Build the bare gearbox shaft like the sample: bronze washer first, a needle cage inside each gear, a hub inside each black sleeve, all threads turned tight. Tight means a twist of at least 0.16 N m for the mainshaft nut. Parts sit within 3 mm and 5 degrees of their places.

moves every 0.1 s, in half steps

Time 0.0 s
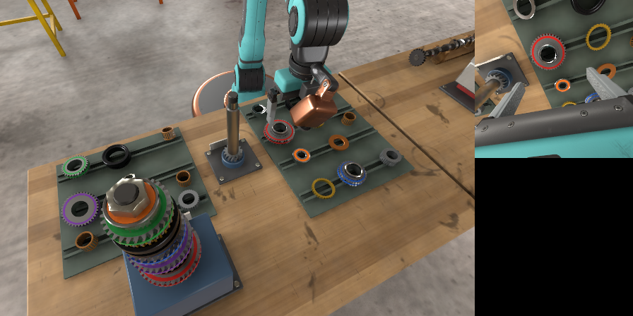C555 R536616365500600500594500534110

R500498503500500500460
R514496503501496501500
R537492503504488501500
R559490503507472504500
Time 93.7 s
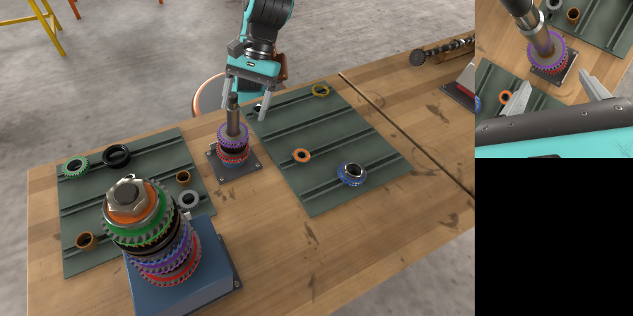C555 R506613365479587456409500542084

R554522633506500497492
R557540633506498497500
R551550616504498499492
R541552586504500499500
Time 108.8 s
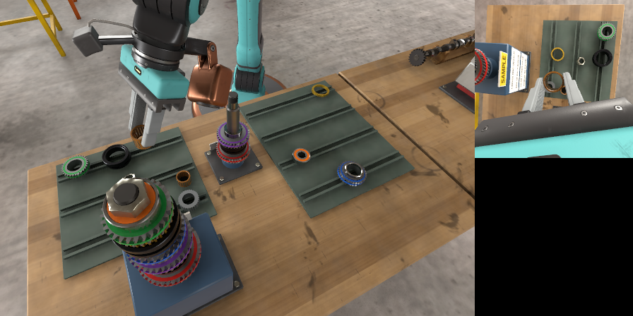C555 R463584323465589470434500575033

R613456587500502500500
R616468587
R618476586
R609490580501502499500
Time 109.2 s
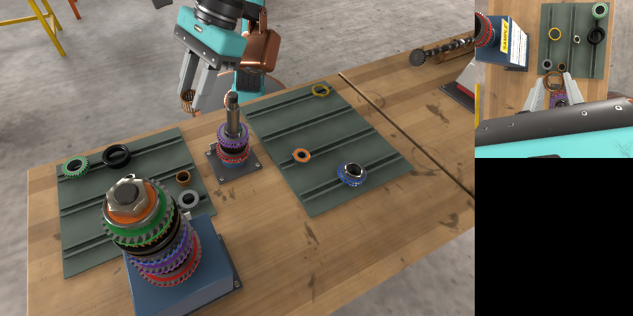C555 R481579336465589470435500576033

R598498569
R575504552
R551504537
R527502521
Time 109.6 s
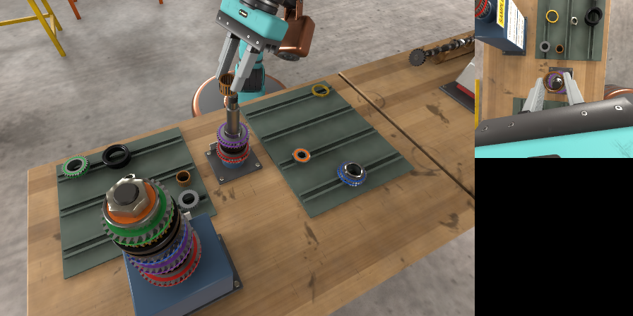C555 R498579347464589471436500577033

R513500510
hold
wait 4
R500498503
hold
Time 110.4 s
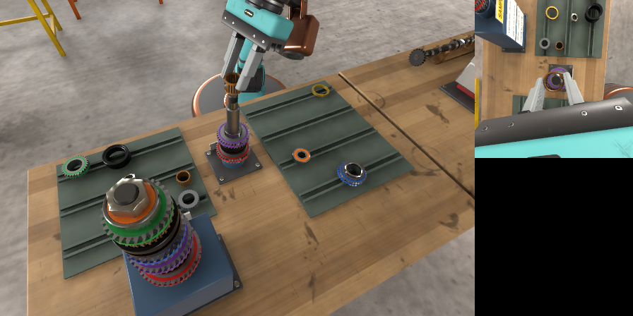C555 R499579348465589471436500577033

hold
R499516504
R500534506
R501550504
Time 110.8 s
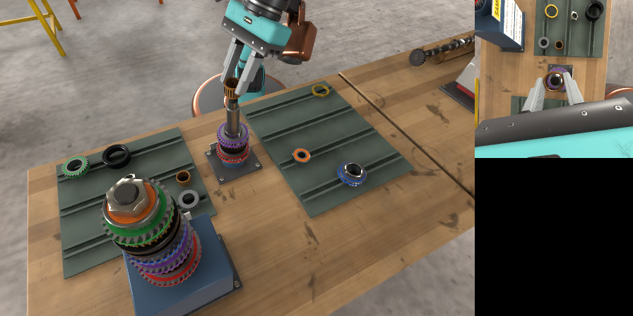C555 R499583349465589471436500577033

R501552504
R501548501
R500546503
R500552503
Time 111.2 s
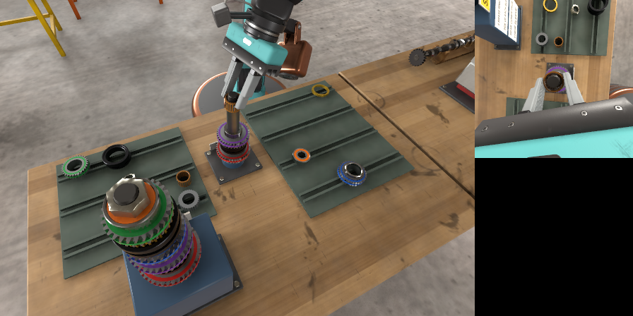C555 R499591349465589471436500577033

R500562503
R500566503
R501562504
R501550504
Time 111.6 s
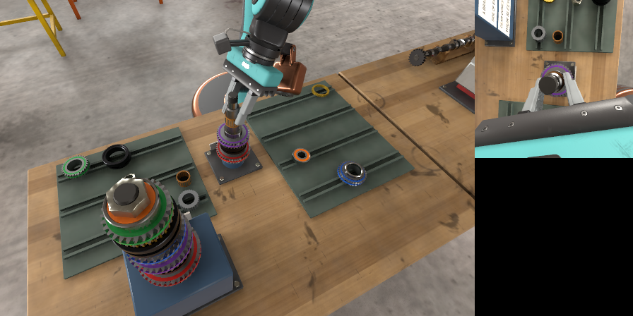C555 R499603349465589471436500577033

R501536504
R501520504
hold
hold
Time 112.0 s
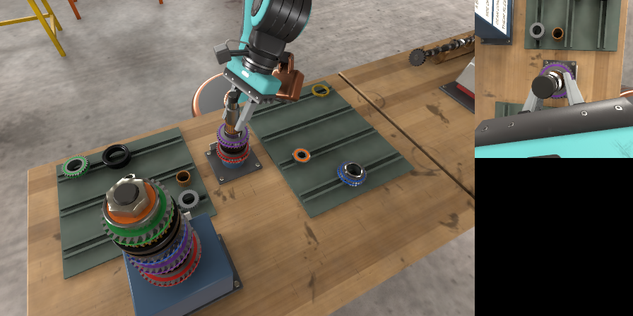C555 R499607349465589470436500576033

R501500504500500500516
hold
R500500503
hold
R503496503
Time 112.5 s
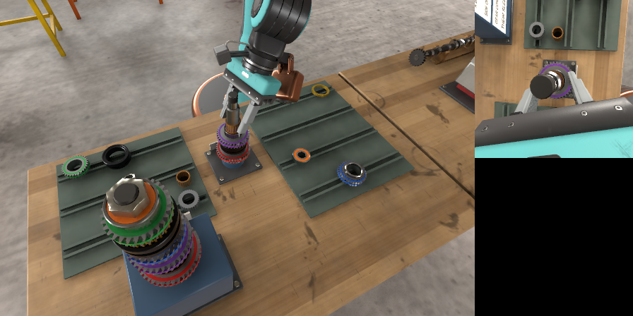C555 R499607349465589470436500576049

R517486511
R534476523
R561470530
R584472529500498500536
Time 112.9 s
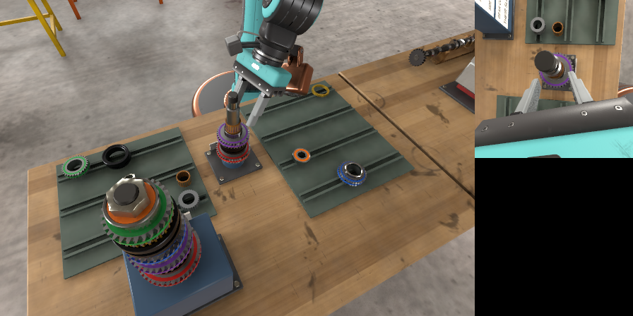C555 R504605351465589470436500577049

R608486520
R624500505
R634518490501498499500
R637528478
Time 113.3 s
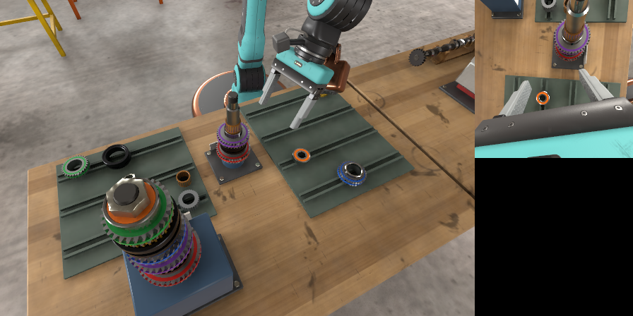C555 R527605352465589470435500576085

R634538470501496499500
R631542464
R629546459499496499500
R627550457
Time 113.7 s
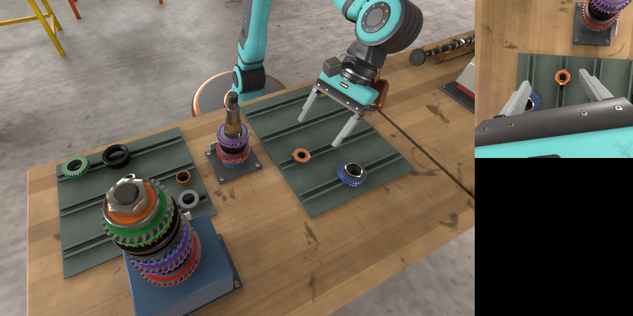C555 R550612346466589470434500575085

R626552456
R622552457
R600552464501496499500
R575546473
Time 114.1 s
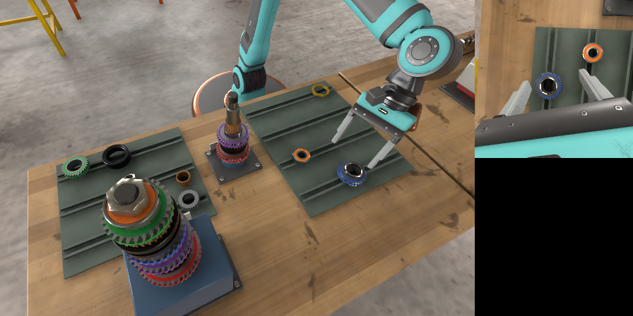C555 R570622338466589469433500574085

R541534484
R520520494499500499500
hold
R500502503
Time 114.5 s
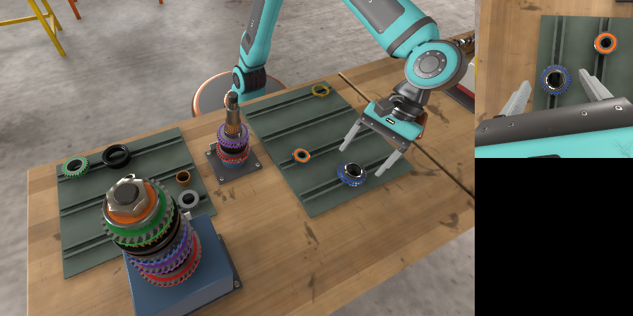C555 R574626337466589469433500574085

hold
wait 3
R497498500
hold
R497498500
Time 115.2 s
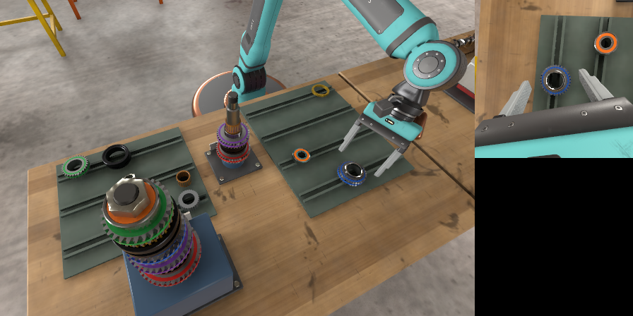C555 R574626337467589469432500574085

hold
hold
R500518500
R503538500499500499500
R503556500
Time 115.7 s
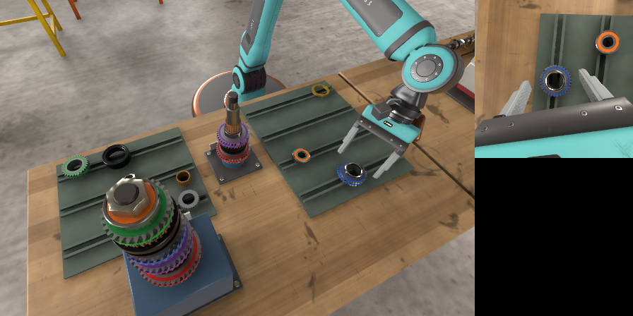C555 R574629336467589469433501574085

R501554501
R500544503
R499530501
R499514501
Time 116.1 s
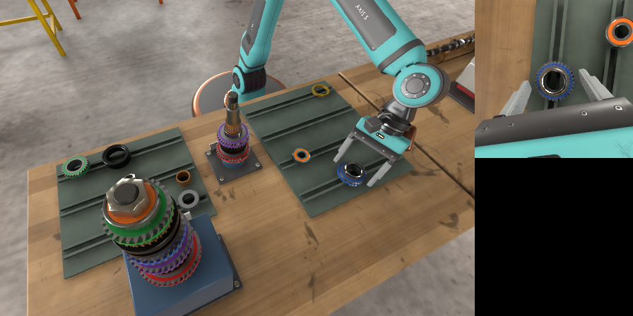C555 R574638336467589469432501574085

hold
hold
hold
R499498501500500500492
hold
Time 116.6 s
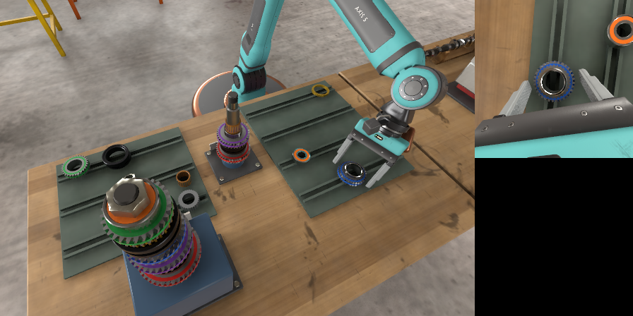C555 R574638336467589469432501574078

R499498501500500500492
hold
R500496503500500500492
hold
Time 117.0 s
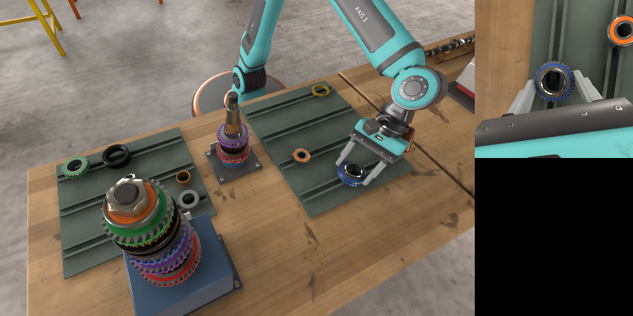C555 R574638336467589469432501574067

R499498501500500500492
hold
R497482503
R494458503
R482424504
R463396509
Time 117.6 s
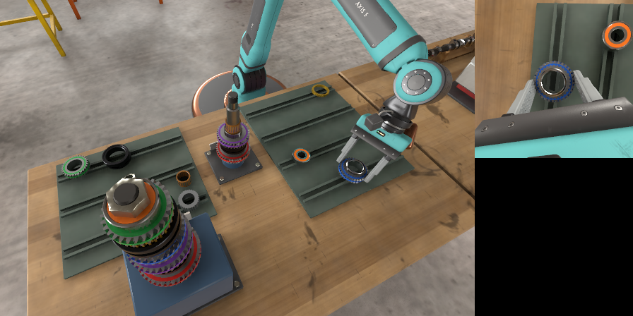C555 R574635336467589469432501574067

R439378513
R417374516500502500500
R397378519
R385386519
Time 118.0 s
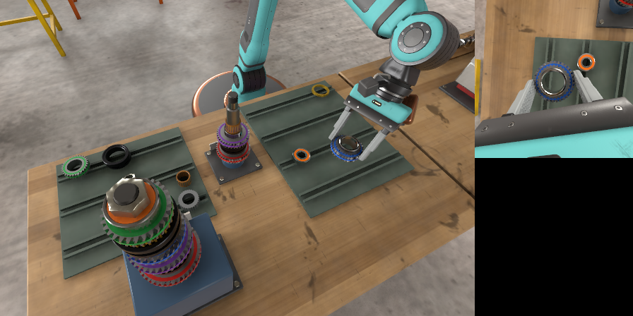C555 R561613339467589469433501574067

R377392519499504501500
R374396519
R371398519500504503500
R370402520
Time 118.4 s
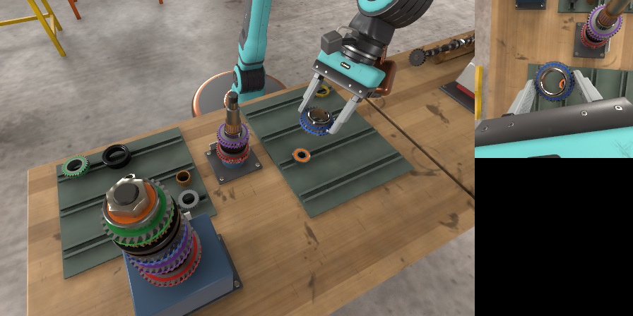C555 R539595342467589470434501575067

R366410522500502503500
R359422523499504501500
R360442524
R370466523
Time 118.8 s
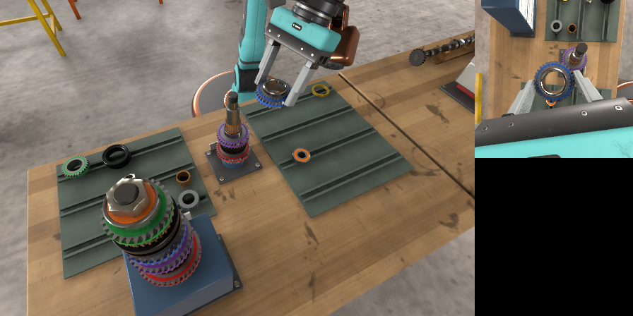C555 R515581346466589470435501576067

R395488520
R424502514
R453506510
R477504506
